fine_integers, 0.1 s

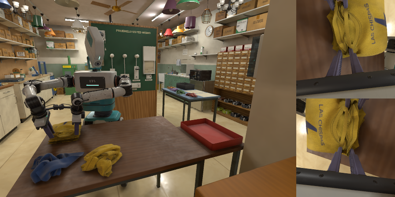R 482 -156 863, -39 -2 -92, 86 34 -37, 23. L 431 -23 861, -29 -25 -92, -87 -34 37, 23. Base. Camera 1320 451 1306, -97 0 -24, 0 100 0
48203,-15553,86327,-16009,-23037,3494,2340,43137,-2290,86141,22951,-15258,-1509,2264,0,0,0

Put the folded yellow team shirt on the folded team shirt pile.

48838,-15310,86235,-16066,-23146,3300,2327,43781,-2044,86045,23008,-15307,-1442,2262,-15,5,-3
